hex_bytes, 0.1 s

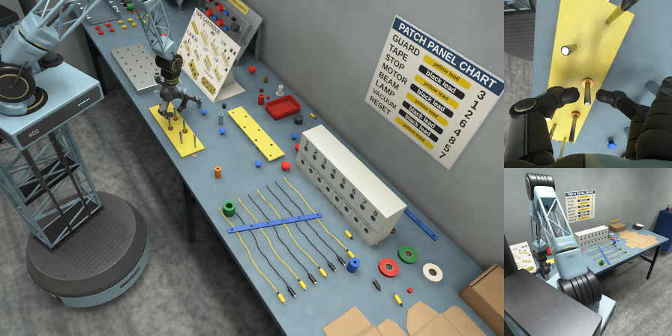R -277 1180 1326, 0 100 0, 66 0 75, 26, tips 0 -26 158, 30 125 157, 0 24 160, -30 124 158. Base. Camera 1228, 5 76 65, 100 -6 0

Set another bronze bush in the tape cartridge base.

7E37D971F7F97FC837D2C800800800800800800800800800800800800800800800
